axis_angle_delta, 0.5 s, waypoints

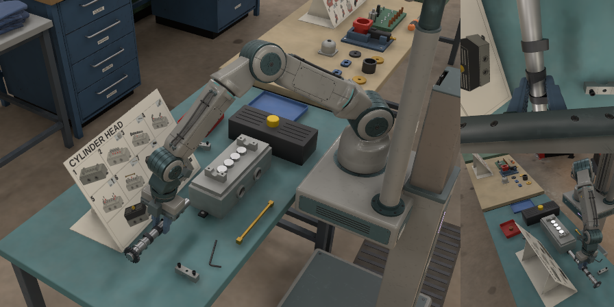R 434 518 80, 13 4 -99, -99 -1 -13, 24. Camera -288 1296 1144, 43 -66 -61, -84 -54 0

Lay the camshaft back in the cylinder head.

position: -0.5 -5.9 8.2; rotation: -0.07 1.00 -0.06 5.6; gripper: 0.1
